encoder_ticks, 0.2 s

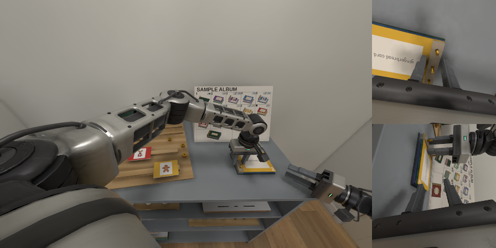R joints 72 24 -124 39 27 69 134, 569 -99 68, 12 98 -18, -14 19 97, 40. L joints 81 15 -102 66 88 -74 91, 523 77 32, 0 0 -100, -63 78 0, 32. Torso joints 466. Base. Camera 108 53 503, 63 49 -60, 62 -79 0
2872,2323,637,2488,2359,2837,3570,40,2973,2223,892,2802,3048,1204,3084,32,466,0,0,2048

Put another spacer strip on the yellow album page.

2873,2324,637,2490,2359,2836,3570,40,2981,2227,896,2810,3050,1196,3087,32,466,0,0,2048
